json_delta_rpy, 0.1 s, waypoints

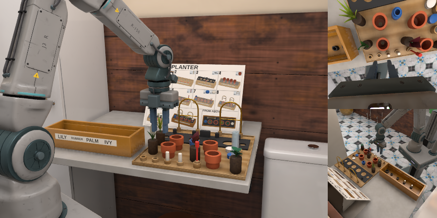R 488 -10 122, 0 0 -100, 27 -96 0, 28. Camera -190 -641 427, 72 65 -25, 67 -75 -2

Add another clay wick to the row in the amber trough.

{"arm": {"position": {"x": 5.7, "y": -24.4, "z": -52.0}, "rotation": {"roll": -0.2, "pitch": 0.0, "yaw": -0.1}}}
